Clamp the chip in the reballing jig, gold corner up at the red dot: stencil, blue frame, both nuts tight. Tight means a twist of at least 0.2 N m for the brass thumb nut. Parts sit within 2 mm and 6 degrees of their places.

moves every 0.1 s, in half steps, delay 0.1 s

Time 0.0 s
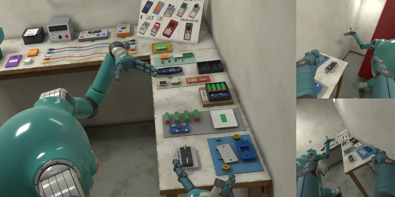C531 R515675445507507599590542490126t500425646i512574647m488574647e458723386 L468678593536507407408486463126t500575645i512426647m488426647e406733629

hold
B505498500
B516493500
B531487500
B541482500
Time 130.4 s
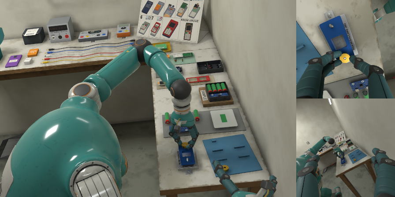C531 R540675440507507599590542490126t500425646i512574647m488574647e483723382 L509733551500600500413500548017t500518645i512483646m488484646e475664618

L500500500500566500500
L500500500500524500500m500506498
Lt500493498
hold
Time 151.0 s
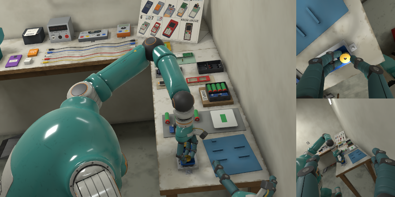C531 R540675440507507599590542491126t500425646i512574647m488574647e483723382 L509733531500600500428500430017t500518646i512483646m488485645e487657602

L500500500499612499500
L499502501499612499500e499508507
L499502501499612499500
L500500500499612499500
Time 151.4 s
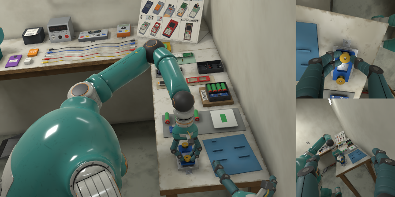C531 R540675440507507599590542491126t500425646i512574647m488574647e483723382 L509733532500600500400500496017t500518646i512482647m488485645e487659602

L500502500499612499500e502514504
L500502500500612497500
L499500499500604497500
L499502499500566500500
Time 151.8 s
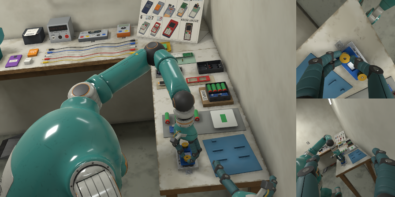C531 R540675440507507599590542491126t500425646i512574647m488574647e483723382 L509733532500600499437500577017t500518645i512482647m488484646e488663604

L499502499500524500500
L499500499500504500500
hold
Lt500493498i500506498m500503499
L497502500500498500500t500498500i500502500m500501500
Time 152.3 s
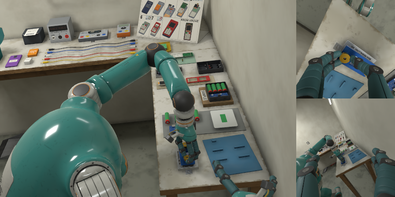C531 R540675440507507599590542490126t500425646i512574647m488574647e483723382 L509733532500600500446500584017t500518645i512482647m488484646e488664603

L497502500500492500500t500501500i500499500m500499500e499492499
L499502499500480500500t500502500i500498500m500498500
L499502499501462501500t500503500i500498500m500498500
L499500499501430501500
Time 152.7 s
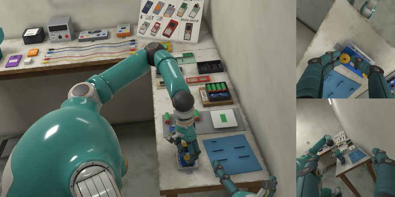C531 R540675440507507599590542491126t500425646i512574647m488574647e483723382 L509733532500600500437500578021t500520646i512480647m488482646e488663603

L499500499501402501500e499488499
L499500499499390501500
L500500500499388501500
L500498500501388501500e498484496
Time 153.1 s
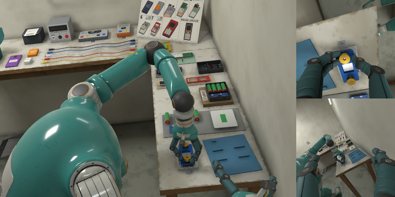C531 R540675440507507599590542491126t500425646i512574647m488574647e483723382 L509733531500600499401500516024t500521646i512480647m488481646e488661603

L501498499501388501500
L500500497501388501500e498480493
L501502499500388503500
L501500499500388503500m500499500
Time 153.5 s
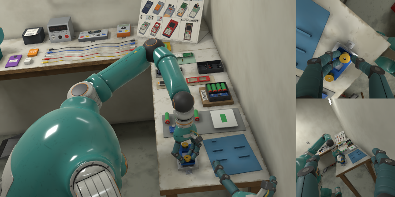C531 R540675440507507599590542491126t500425646i512574647m488574647e483723382 L509733531499600500429499429024t500521646i512479647m488481646e487657601

L501498499501388501500
L500500500501388501500e497480494
L501500501501388501500
L503500500501388501500
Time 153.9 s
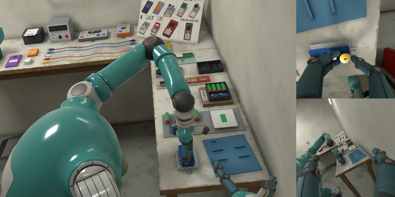C531 R540675440507507599590542491126t500425646i512574647m488574647e483723382 L509733531499600500506500400024t500521646i512479647m488480646e487654600

L503500500501388501500e497484494
L501500501500388500500
L500498500500388500500
L500500500500388503500e497482492
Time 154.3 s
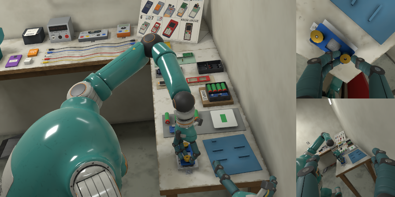C531 R540675440507507599590542491126t500425646i512574647m488574647e483723382 L509733531500600500571500430025t500521646i512479647m488480646e486651599

L500500500500388503500
L501500501501388501500
L499500501501388501500e495478490
L499500501500388503500
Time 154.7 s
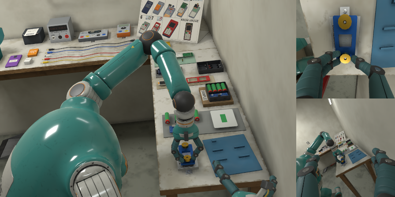C531 R540675440507507599590542491126t500425646i512574647m488574647e483723382 L509733531500600500599500517024t500521646i512479647m488480646e485646597

L500500500500388503500
L500500500500388503500e495478488
L500498500501388501500
L499500501501388501500
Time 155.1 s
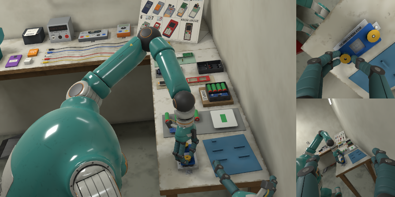C531 R540675440507507599590542491126t500425646i512574647m488574647e483723382 L509733531500600500553500585025t500522646i512479647m488480646e484642595

L499500501500396503500
L500500500500434500500
L500500500500476500500
hold
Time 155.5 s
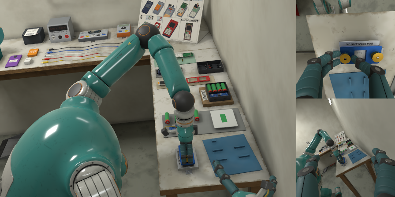C531 R540675440507507599590542491126t500425646i512574647m488574647e483723382 L509733532500600500505500600025t500522646i512479647m488480646e483639593

hold
L500500500500502500500t500495500i500505500m500503501
Lt500494500i500506500m500504501
L500500500500504500500t500499499m500504500
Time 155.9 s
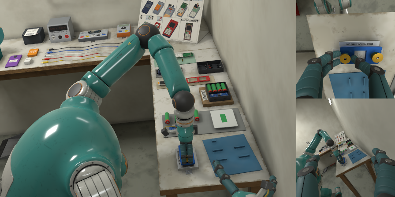C531 R540675440507507599590542491126t500425646i512574647m488574647e483723382 L509733532500600500506500600021t500520646i512482647m488482647e483639593

L500500500500508500500t500500499i500501499m500506499
L500500500500520500500t500495498i500503499m500502499e500498497
L500500500500536500500t500490498i500505498m500504499
L500500500499566499500t500487496i500508497m500505498
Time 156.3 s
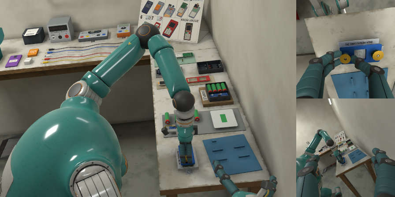C531 R540675440507507599590542491126t500425646i512574647m488574647e483723382 L509733532499600500517500599020t500520646i512483647m488483647e483639593

L501500499499596499500t500491498i500507498m500504499
L501500499500610497500t500491497m500505498
L500500497500612497500t500491497i500508498e505518510
L499500499500614497500t500490496i500508497m500506498
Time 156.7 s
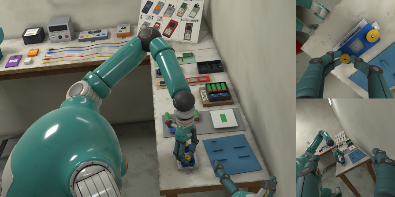C531 R540675440507507599590542490126t500425646i512574647m488574647e483723382 L510733532500600500577501564018t500518646i512483647m488484647e485644596

L499500499499614499500i500508497
L499500499499612499500e505518507
L499500499500612497500
L499500499500614497500
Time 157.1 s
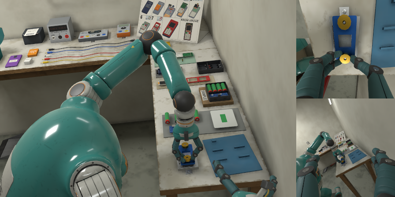C531 R540675440507507599590542490126t500425646i512574647m488574647e483723382 L510733531500600500597500474017t500518646i512484647m488484646e486649598

L499500499499612499500e503516506
L499500499499612499500
L499500499500614497500
L497500500500612497500e503516506
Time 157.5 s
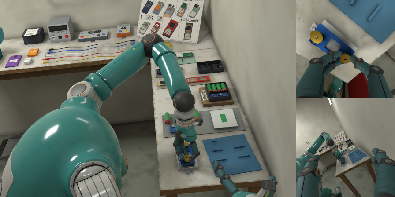C531 R540675440507507599590542491126t500425646i512574647m488574647e483723382 L510733531500600500544500410017t500518646i512484647m488484646e487653600

L497500500500612500500
L497500500500614500500e503512503
L497500500499612499500
L497500500499612499500
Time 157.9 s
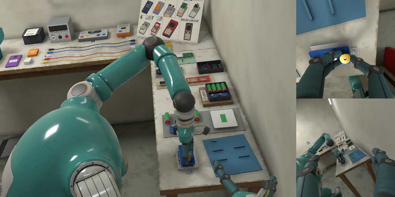C531 R541675440507507599590542490126t500425646i512574647m488574647e483723382 L509733531499600500462500407017t500518646i512483647m488484646e487656601

L497500503499614499500e500512506
L497500503499614499500
L499500501499612499500
L499500501499612499500e502514504
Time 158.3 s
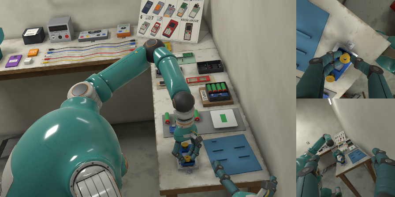C531 R540675440507507599590542491126t500425646i512574647m488574647e483723382 L509733531499600500406499467017t500518646i512483647m488484646e488659602

L499500501500612497500
L499500501500612497500e500508503
L500500503499614499500
L500500503500614500500
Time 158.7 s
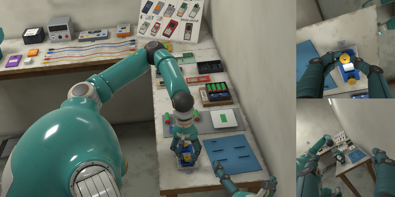C531 R540675440507507599590542491126t500425646i512574647m488574647e483724382 L509733531500600499413500549017t500518646i512483647m488484647e488662603

L500500503500604500500e501508501
L500500500499566499500
L500500500
L500498500500504500500
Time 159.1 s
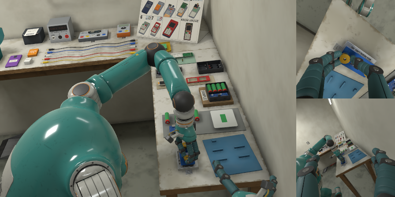C531 R540675440507507599590542491126t500425646i512574647m488574647e483723382 L509733532500600499447501585017t500518645i512483647m488484647e488663604

hold
L500500500t500493498i500507498m500505498
L500500500500498500500t500498499i500502499m500502499
L500500500500492500500t500501500i500499500m500499500
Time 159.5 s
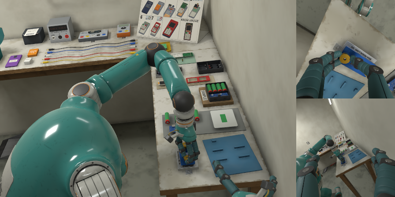C531 R540675440507507599590542491126t500425646i512574647m488574647e483723382 L509733532500600499447500585018t500518646i512483647m488483646e488663603

L500500500500480500500t500502500i500498500m500498500
L500500500500462500500t500503500i500497500m500497500
L500500500501432501500
L499500499501404501500e500486494
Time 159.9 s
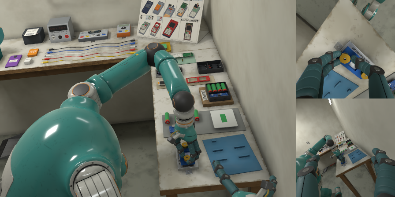C531 R540675440507507599590542491126t500425646i512574647m488574647e483723382 L509733532500600500424500565024t500521646i512480647m488481647e488663603

L499498499501390501500
L499498499500388503500m500499500
L500500500500388503500e498488496
L501500499501386501500
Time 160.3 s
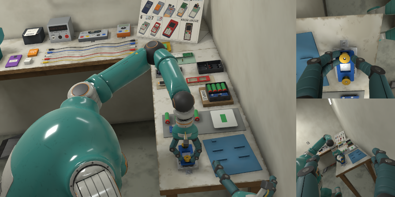C531 R540675440507507599590542490126t500425646i512574647m488574647e483723382 L509733531499600500400499498025t500522646i512479647m488480647e488661603

L501500499501386501500e498482493
L501500499500388500500
L500500500501388501500
L500500500501388501500e498486496
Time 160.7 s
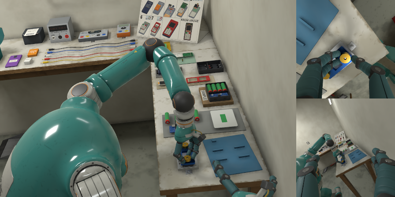C531 R540675440507507599590542491126t500425646i512574647m488574647e483723382 L509733531500600500436500423025t500522646i512479647m488479647e487657601

L501500499501388501500
L501500499501388501500e497480494
L500500500499386501500
L501498501500386500500
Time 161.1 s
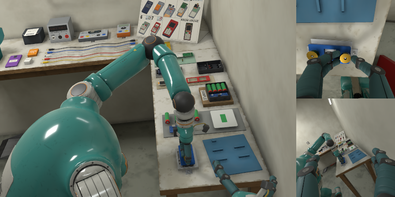C531 R540675440507507599590542491126t500425646i512574647m488574647e483723382 L509733531500600500525500403025t500522646i512479647m488479647e487653600

L501500501501388501500e498486493
L501500499500388503500
L500500500500388503500e495480493
L501500501501388501500
